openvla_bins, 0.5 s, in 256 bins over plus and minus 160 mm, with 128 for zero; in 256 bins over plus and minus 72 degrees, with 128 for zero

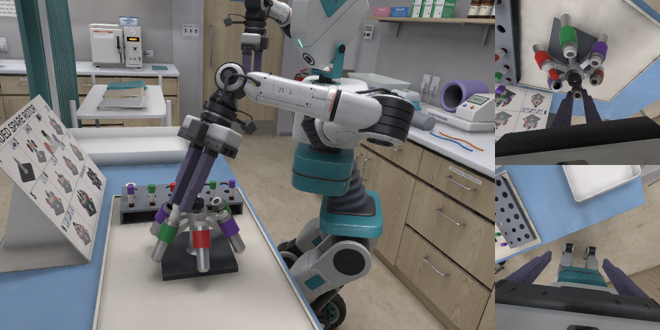R 12 -251 1189, -6 93 37, 26 -34 90, 128. L -130 73 715, -39 92 -2, 71 29 -64, 23. Base. Camera 486, 6 -93 -37

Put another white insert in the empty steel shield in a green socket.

128 128 128 128 128 128 255 121 145 128 128 128 128 1 128 128 128
